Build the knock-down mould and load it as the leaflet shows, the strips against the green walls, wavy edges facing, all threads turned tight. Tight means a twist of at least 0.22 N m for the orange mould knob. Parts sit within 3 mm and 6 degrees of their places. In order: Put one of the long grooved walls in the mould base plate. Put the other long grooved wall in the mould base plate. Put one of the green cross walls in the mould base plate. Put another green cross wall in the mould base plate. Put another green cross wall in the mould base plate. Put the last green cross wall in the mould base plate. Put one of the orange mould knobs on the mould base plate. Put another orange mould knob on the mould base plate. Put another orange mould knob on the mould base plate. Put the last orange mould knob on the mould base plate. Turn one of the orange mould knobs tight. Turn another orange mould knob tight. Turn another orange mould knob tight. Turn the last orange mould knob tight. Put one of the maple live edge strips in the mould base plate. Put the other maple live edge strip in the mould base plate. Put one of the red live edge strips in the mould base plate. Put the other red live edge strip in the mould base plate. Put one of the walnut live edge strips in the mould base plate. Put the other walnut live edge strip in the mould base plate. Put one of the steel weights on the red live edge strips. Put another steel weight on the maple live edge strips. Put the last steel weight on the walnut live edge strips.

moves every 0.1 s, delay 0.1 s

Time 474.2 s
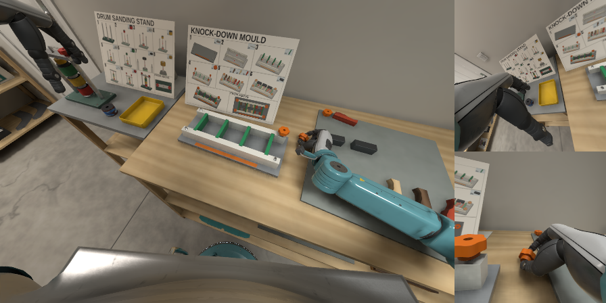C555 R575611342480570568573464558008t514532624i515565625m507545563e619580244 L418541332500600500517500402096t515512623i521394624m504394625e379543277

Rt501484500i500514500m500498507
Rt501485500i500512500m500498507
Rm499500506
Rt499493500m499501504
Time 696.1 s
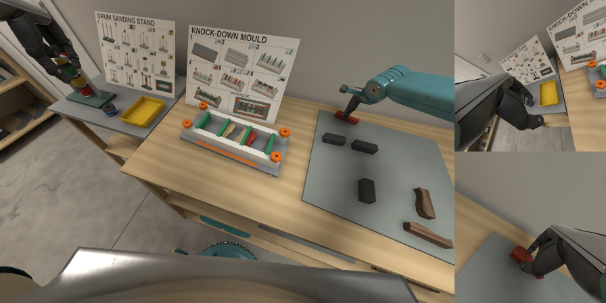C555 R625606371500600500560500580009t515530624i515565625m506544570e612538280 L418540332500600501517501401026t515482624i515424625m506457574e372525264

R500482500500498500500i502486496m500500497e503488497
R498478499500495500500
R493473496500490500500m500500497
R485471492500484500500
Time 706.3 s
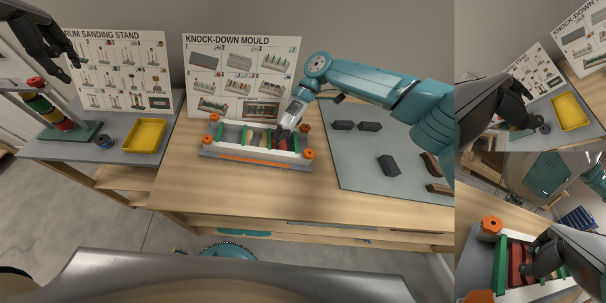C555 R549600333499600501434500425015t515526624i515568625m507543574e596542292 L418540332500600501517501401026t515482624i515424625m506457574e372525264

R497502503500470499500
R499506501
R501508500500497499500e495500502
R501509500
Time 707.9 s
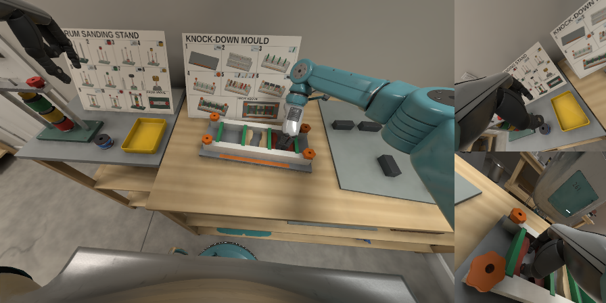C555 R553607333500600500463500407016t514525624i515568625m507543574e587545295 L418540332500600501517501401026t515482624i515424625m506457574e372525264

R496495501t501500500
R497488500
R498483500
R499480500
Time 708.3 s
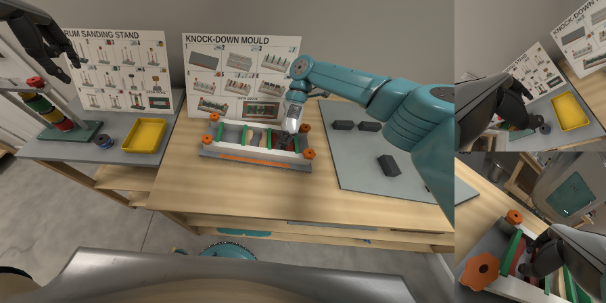C555 R552603333500600500463500407016t515525625i515568625m507543574e586544296 L418540332500600501517501401026t515482624i515424625m506457574e372525264

R500482500
R500488500
hold
R500498500
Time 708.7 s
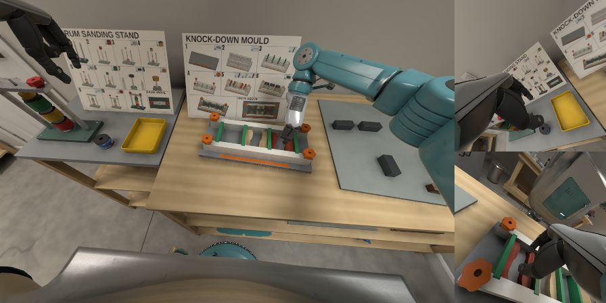C555 R552597333500600500463500407016t515525625i515568625m507543574e588540296 L418540332500600501517501401026t515482624i515424625m506457574e372525264

Re499496501
hold
hold
hold
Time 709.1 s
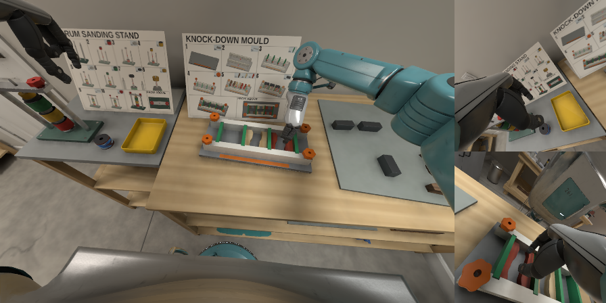C555 R552597333500600500463500407016t515525625i515568625m507543574e587539296 L418540332500600501517501401026t515482624i515424625m506457574e372525264

R500490500500503500500t500499500i500501500
R500479500500508500500
R502468500500513500500
R504462500500517500500
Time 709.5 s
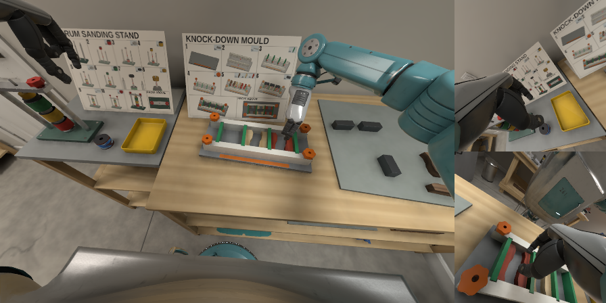C555 R552591333500600500456500410017t515524625i515569625m507543574e589538295 L418540332500600501517501401026t515482624i515424625m506457574e372525264

R506454499500522500500e522477489
R509448499500526500500e526474484
R515444498500530500500e529474481
R520444497500533501500e532476476
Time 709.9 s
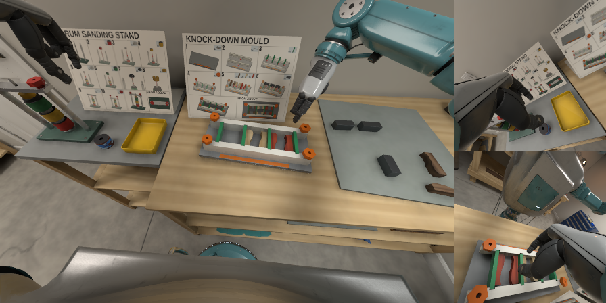C555 R555571333501600501428501430017t515524625i515569625m507543574e598528291 L418540332500600501517501401026t515482624i515424625m506457574e372525264

R524447497500534501500e531477473
R528452496500534501500
R533459495499534501500
R537464495499534500500
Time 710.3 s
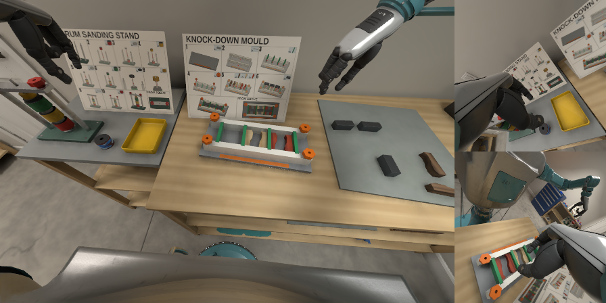C555 R566549331500600501404500473017t515524625i515569625m507543574e611519280 L418541332500600501517501401026t515482624i515424625m506457574e372525264

R540469495500534500500
R542474495500534500500e523491465
R544479495500534500500
R544483495500534500500
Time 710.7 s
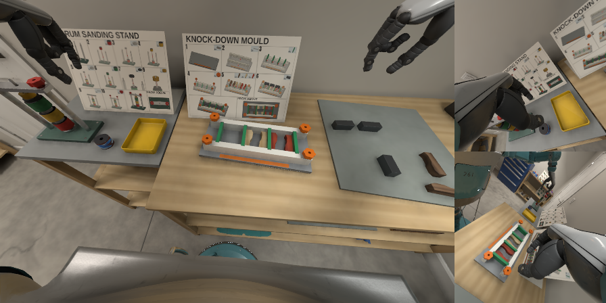C555 R583536329500600501403500523017t515524625i515569625m507543574e622515265 L418540332500600501517501401026t515482624i515424625m506457574e372525264

R545488494500534500500
R545491494500534500500
R546493494500534500500
R546495495500534500500
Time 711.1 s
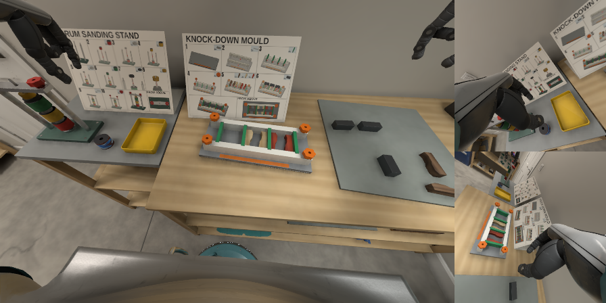C555 R602531326500600500426500568017t515524625i515569625m507543574e629516252 L418540332500600501517501401026t515482624i515424625m506457574e372525264

R546498494500534500500
R545501494500534500500
R545503494500534500500
R546504495500534500500e504504483
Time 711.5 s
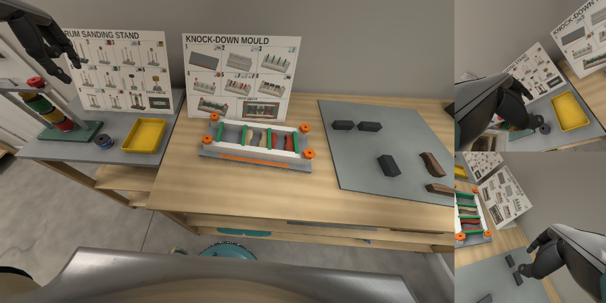C555 R622531324500600500468500595017t515524625i515569625m507543574e633520242 L418540332500600501517501401026t515482624i515424625m506457574e372525264

R546507495500534499500
R545510494500534499500
R544515494500534499500
R544519495500534500500
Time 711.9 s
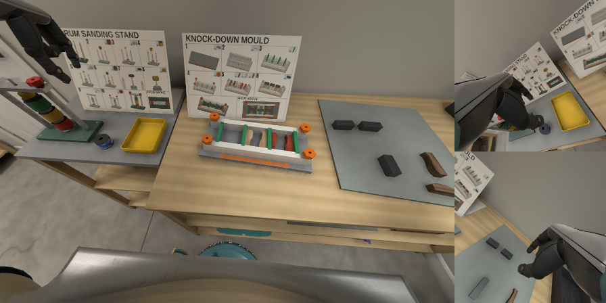C555 R641534321500600500518500598017t515524625i515569625m507543574e635522236 L418540332500600501517501401026t515482624i515424625m506457574e372525264

R543523495500534500500
R541528495500534499500
R538534496500534499500
R535539496500534500500
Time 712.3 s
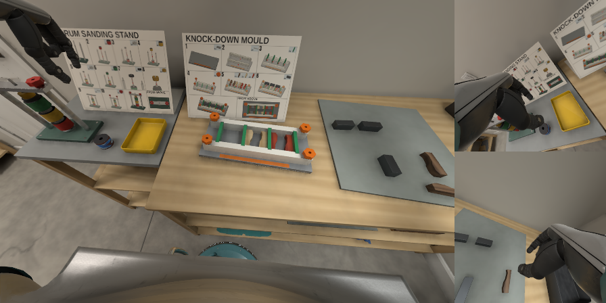C555 R659544319500600501563500577017t515524625i515569625m507543574e636526234 L418540332500600501517501401026t515482624i515424625m506457574e372525264

R532544497500534500500
R528550497499534499500
R522555498499534499500e498502515
R517558498500533500500e497502519
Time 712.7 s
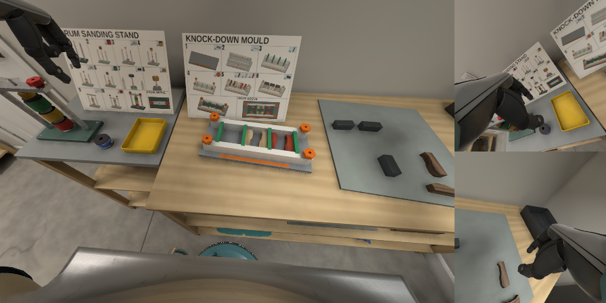C555 R672564317500600500593500537017t515524625i515569625m507543574e636528236 L418540332500600501517501401026t515482624i515424625m506457574e372525264

R513556499501530500500e495503522
R509552499500525500500e494505524
R505544500500520500500
R502537500500516499500
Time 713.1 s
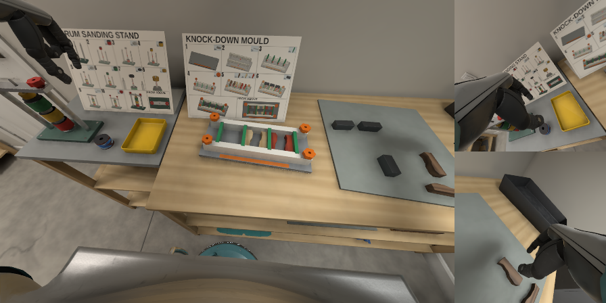C555 R677587317500600500600500497017t515524625i515569625m507543574e634530245 L418540332500600501517501401026t515482624i515424625m506457574e372525264

R501529500501511499500
R500522500500506500500
R500512500
R500505500
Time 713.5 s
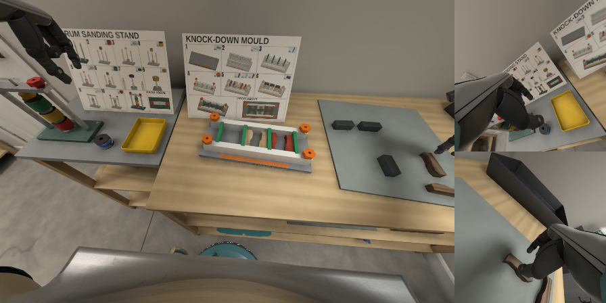C555 R678599317500600500598500483017t515524625i515569625m507543574e632533252 L418540332500600501517501401026t515482624i515424625m506457574e372525264

R500501500
hold
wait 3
R499512499501501500500
R499523498
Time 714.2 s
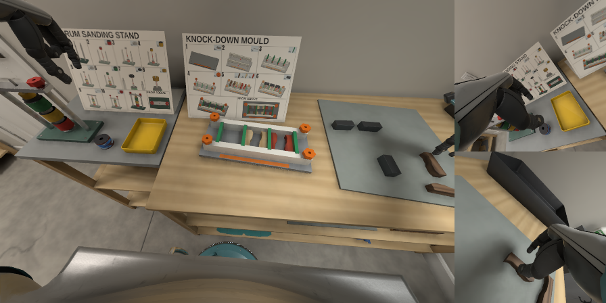C555 R678599317500600500599500483017t515524625i515569625m507543574e631534253 L418540332500600501517501401026t515482624i515424625m506457574e372525264

R499525499500501500500
R499519500
R499511500
hold
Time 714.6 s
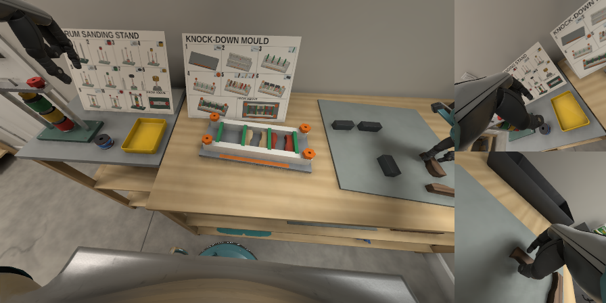C555 R677608316500600500598500481017t515524625i515569625m507543574e631537254 L418540332500600501517501401026t515482624i515424625m506457574e372525264

hold
hold
Rt500506500i499496500
hold
Rt500506500i500496500
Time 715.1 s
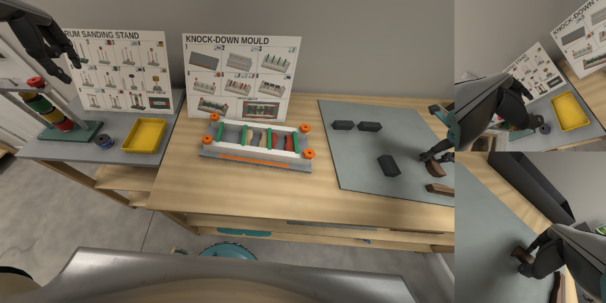C555 R677609316500600500598500481016t515525625i515569625m507543574e631537254 L418540332500600501517501401026t515482624i515424625m506457574e372525264

Rt500505500i500495500
Rt500504500
Rt500505500i501495500
Rt500501500i500499500
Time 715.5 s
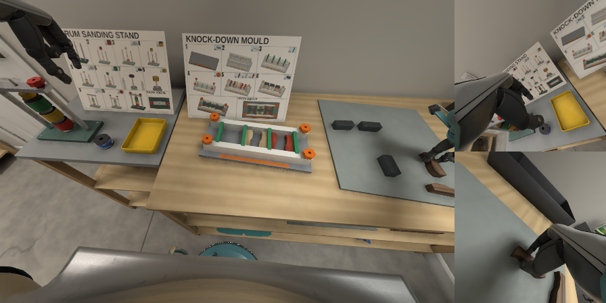C555 R677609316500600500598500481006t515532625i515564625m507543574e631537254 L418540332500600501517501401026t515482624i515424625m506457574e372525264

Rt500506498i501494498
Rt501512496i502488496m500500497
Rt501516495i502485495
R500497501m500500497
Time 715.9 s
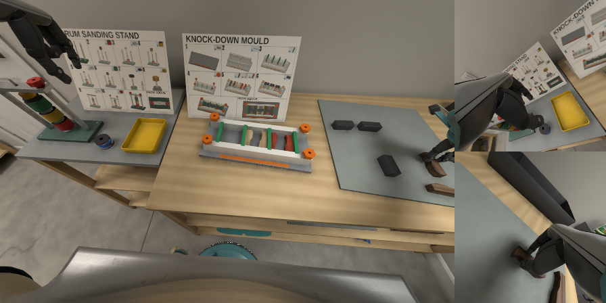C555 R677609316500600500598500481004t515533624i516562625m507543572e631537254 L418540332500600501517501401026t515482624i515424625m506457574e372525264

R500491501i502485495m500500497
R500486500t502515495m500500497
R500485499m500500497
R500483500500499500500
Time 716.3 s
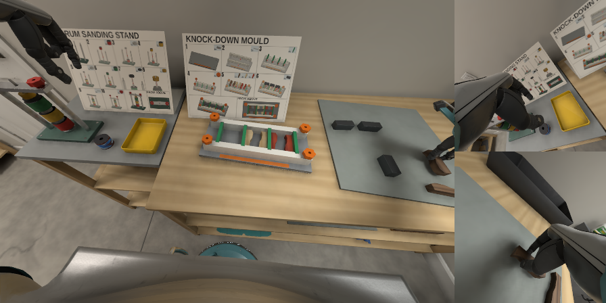C555 R677605316500600501598500481004t515534624i515562625m507544568e631536254 L418540332500600501517501401026t515482624i515424625m506457574e372525264

R500480500500497500500m500500497e503491494
R495475501500494500500e504489490
R487471501500490500500m500500497
R475473503500486500500
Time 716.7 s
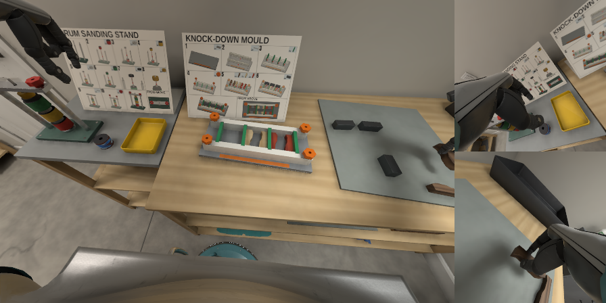C555 R676595316500600501599500488004t515534624i515562625m507544565e632532250 L418540332500600501517501401026t515482624i515424625m506457574e372525264

R461481504499482500500
R449490506499478500500m500501499
R442496508500474501500
R438499507500471501500
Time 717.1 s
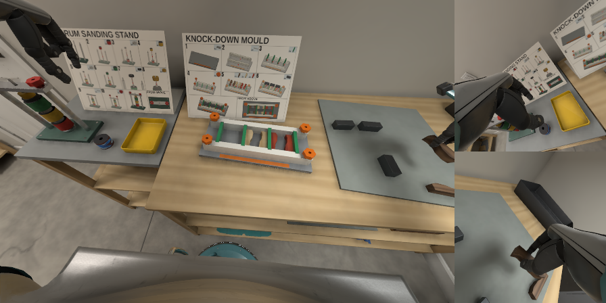C555 R658588319501600500599499516004t515534624i515562625m507544563e635531242 L418540332500600501517501401026t515482624i515424625m506457574e372525264

R436500507500469501500
R437501508500468501500e502498495
R438501508500467501500
R440500507500466501500
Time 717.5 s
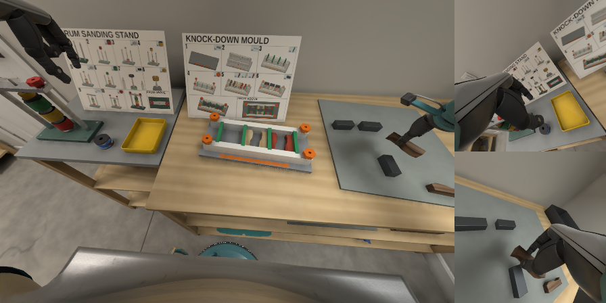C555 R632588322500600501581499558004t515534624i515562625m507545563e636532238 L418540332500600501517501401026t515482624i515424625m506457574e372525264

R442501506499466501500
R443501507499467501500
R443501507500467501500
R443501507500466501500e496493516
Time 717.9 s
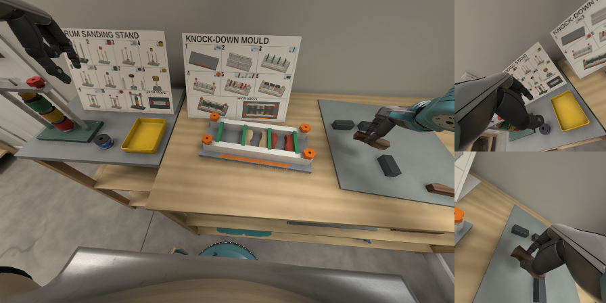C555 R607588325500600500545500590004t515534624i515562625m507545563e635532240 L418540332500600501517501401026t515482624i515424625m506457574e372525264

R444500507500466501500
R444500507500467501500
R444500507500467501500
R444500507500466501500
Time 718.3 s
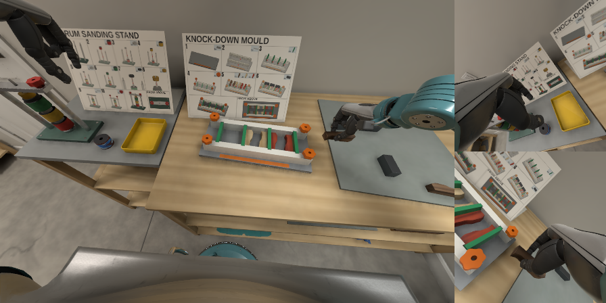C555 R584588328500600500497500600004t515534624i515562625m507545563e633529247 L418540332500600501517501401026t515482624i515424625m506457574e372525264

R444500507500466501500e485490532
R442501507500467501500e481490536
R441500508500467500500e476490539
R439500508500467500500e472495541
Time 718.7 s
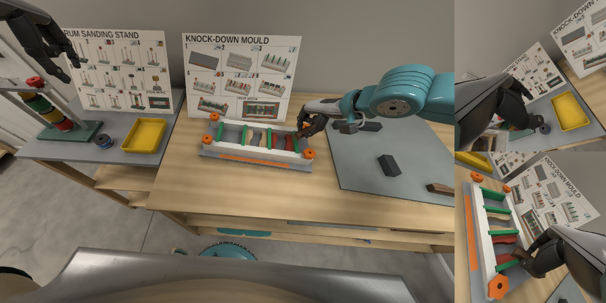C555 R560588331500600500450500587004t515534624i515562625m507545563e627525261 L418540332500600501517501401026t515482624i515424625m506457574e372524264

R437499508501468501500e465497543
R437501508500469501500
R438499509500471501500
R442501507500474501500
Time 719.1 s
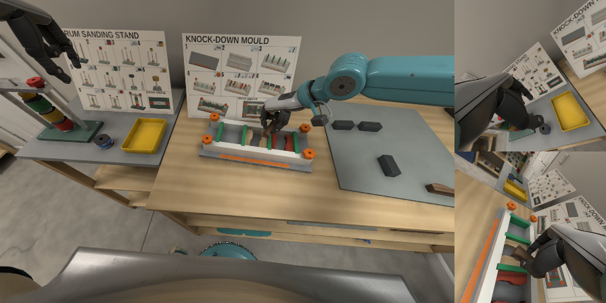C555 R533588334500600499416501555004t515534624i515562625m507545563e613524279 L418540332500600501517501401026t515482624i515424625m506457574e372525264

R447501506501477501500
R454503505501482500500e462509523
R462505504501486500500e466508518
R473509503501490500500e475510512
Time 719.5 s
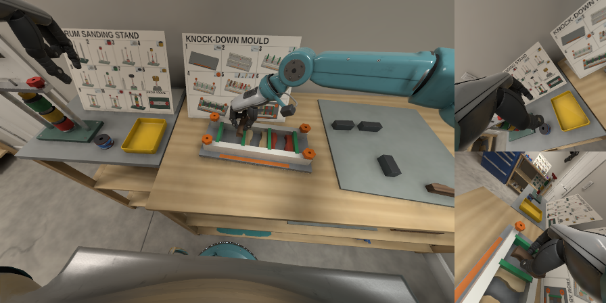C555 R512589337500600500404500526004t515534624i515562625m507545563e595529292 L418540332500600501517501401026t515482624i515424625m506457574e372525264

R484513502500493501500e484512507
R493513501
R498510501500499500500
R500506500
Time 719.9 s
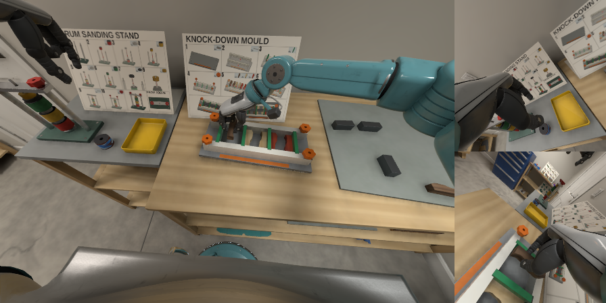C555 R505594338499600499402500518004t515534624i515562625m507545563e587533296 L418540332500600501517501401026t515482624i515424625m506457574e372525264

R500502500501500500500
hold
hold
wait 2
R501500502495502501500
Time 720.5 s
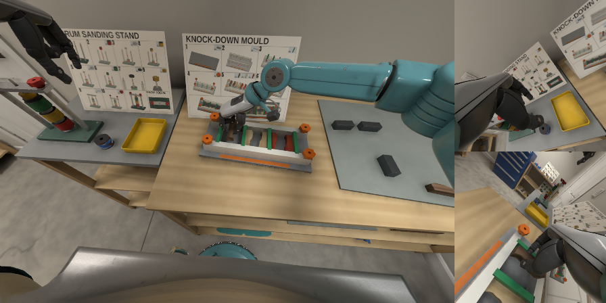C555 R505595338500600500402500518004t515534624i515562625m507545563e587534296 L418540332500600501517501401026t515482624i515424625m506457574e372525264

R502501503490504502500
R501504502492503501500
R500506501
R500505502
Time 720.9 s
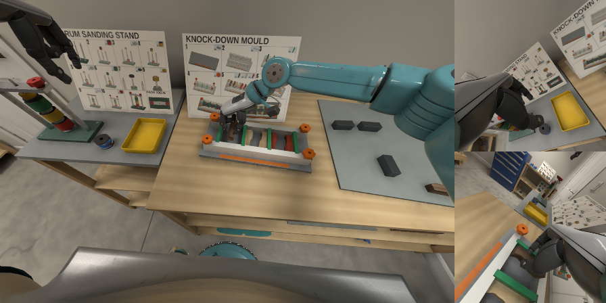C555 R506596338498600491402500521004t515534624i515562625m507545563e586537296 L418540332500600501517501401026t515482624i515424625m506457574e372525264

R501504504
R501505503
R500508500501500500500
R500510499504500499500
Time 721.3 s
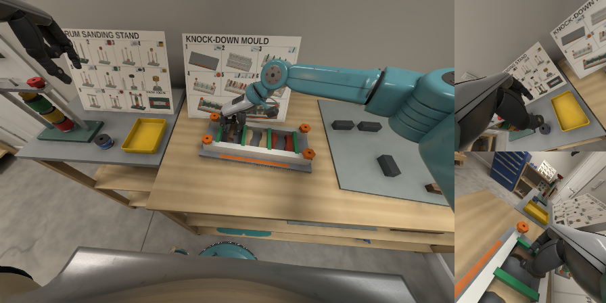C555 R506598339498600490402500521004t516534624i515562625m507545563e585538297 L418540332500600501517501401026t515482624i515424625m506457574e372525264

R500511499506500499500
R500511498508500499500
R500511498508500499500
R500510498
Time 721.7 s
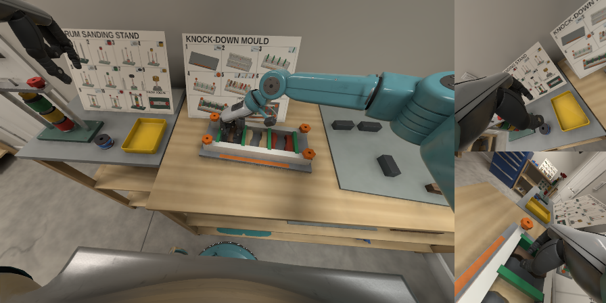C555 R506602339499600498402500521004t516534624i515562625m507545563e587539296 L418540332500600501517501401026t515482624i515424625m506457574e372525264

R500509499e499500501
R500507500
R500504500
hold
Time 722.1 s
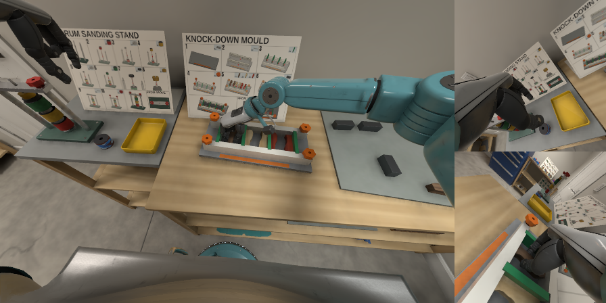C555 R506606338500600502402499521004t516534624i515562625m507545563e587538296 L418540332500600501517501401026t515482624i515424625m506457574e372525264

R500501500
hold
hold
Rt501511497i502489497
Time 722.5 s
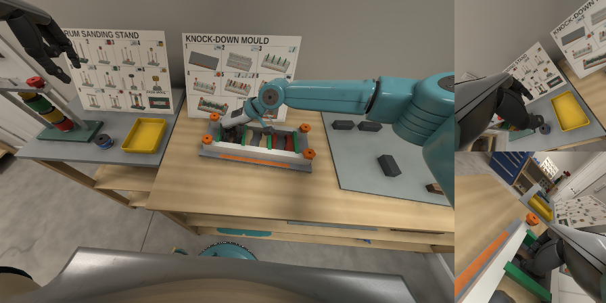C555 R506606338500600502402499521005t516533625i515562625m507545563e587539296 L418540332500600501517501401026t515482624i515424625m506457574e372525264

Rt500504499i500496499
Rt500499500i500501500
Rt500499500i500501500
Rt500498500i500502500
Rt500498500
Ri500501500
Rt500498500m500500502
Rt500498500
Rm499499507
Rm499499504
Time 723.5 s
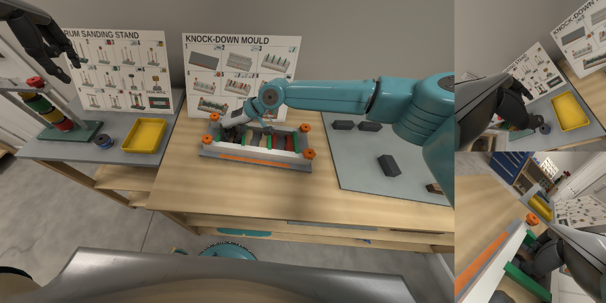C555 R506606338500600502402499521010t515529625i515565625m507544565e587539296 L418540332500600501517501401026t515482624i515424625m506457574e372525264

R500498500
R500495500m500500502
R500491500
R500489500m500500502
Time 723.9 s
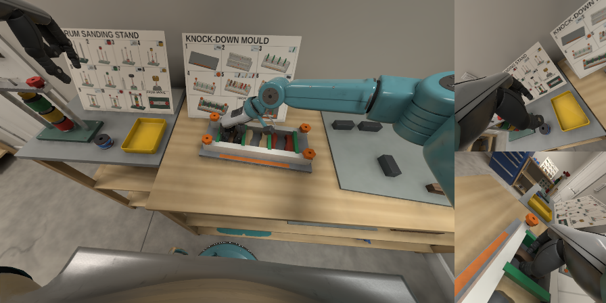C555 R506606338500600502402499521010t515529625i515565625m506543569e587538296 L418540332500600501517501401026t515482624i515424625m506457574e372525264

R500489500m500500502
R500490500500502500500m500500502
R501494500500513500500m500500502
R503498501500525500500m500500502
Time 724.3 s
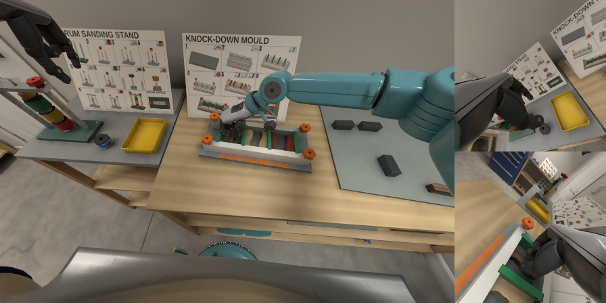C555 R506601338500600502403499522010t515529625i515565625m506543571e588536296 L418540332500600501517501401026t515482624i515424625m506457574e372525264

R503499501500530500500m500500502e501476498
R503500500499531500500e504496498
R503501500499532501500m500501501
R505500503500536501500
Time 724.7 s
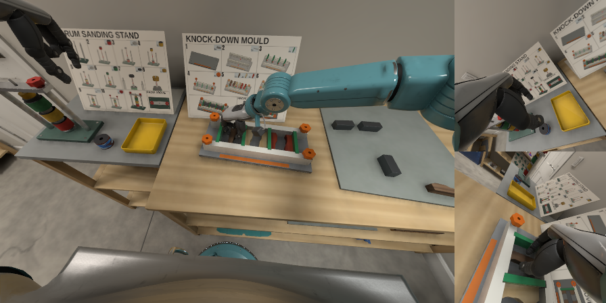C555 R507601339501600502419500558010t515529625i515565625m506543574e589529295 L418540332500600501517501401026t515482624i515424625m506457574e373525264

R504499503500539501500
R504499503500540501500
R504500503500540500500
R504500503500540500500
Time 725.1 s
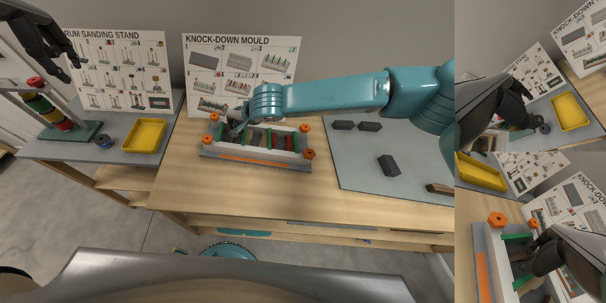C555 R509601340500600501461499592011t515529625i515565625m506544574e587533296 L418540332500600501517501401026t515482624i515424625m506457574e372525264

R504501502499540500500e474505507
R504501502499540500500e471504507
R504501501500537500500e470505506
R503504501500524500500
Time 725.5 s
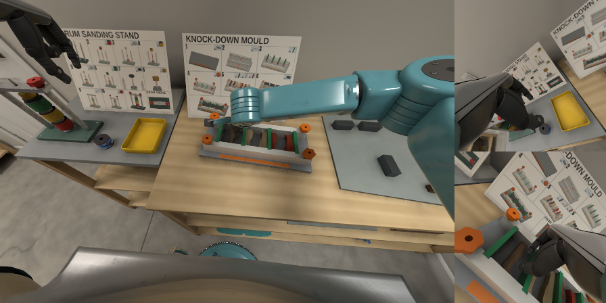C555 R511601341500600500518500598011t515529625i515565625m506544574e576535299 L418540332500600501517501401026t515482624i515424625m506457574e372525264

R501506500
R500508499
R500509500
R499509500
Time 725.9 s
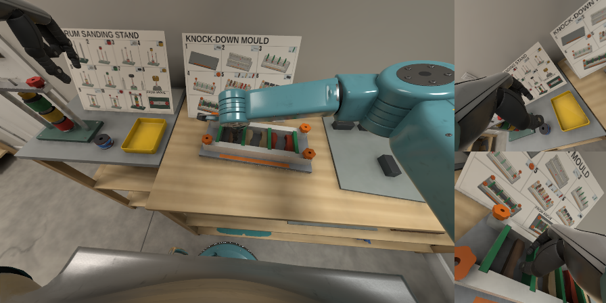C555 R512603341500600500538500592011t515529625i515565625m506544574e571537300 L418540332500600501517501401026t515482624i515424625m506457574e372525264

R498509500
R493507501
R488504503
R486501503
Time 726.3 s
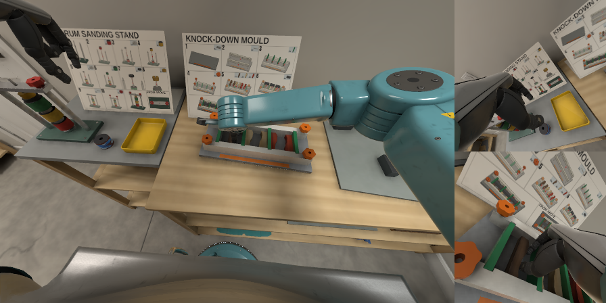C555 R510606341500600500538500592011t515529625i515565625m506544574e570540300 L418540332500600501517501401026t515482624i515424625m506457574e372525264

R486501502
R489501501
R492500502
R495500501
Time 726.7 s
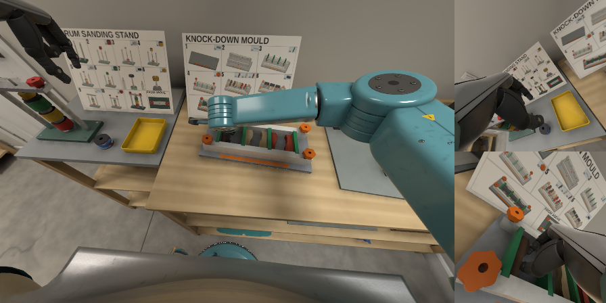C555 R505607342500600500538500592011t515529625i515565625m506544574e564541300 L418540332500600501517501401026t515482624i515424625m506457574e372525264

hold
R501499500
R503497500
R503491499e503491500
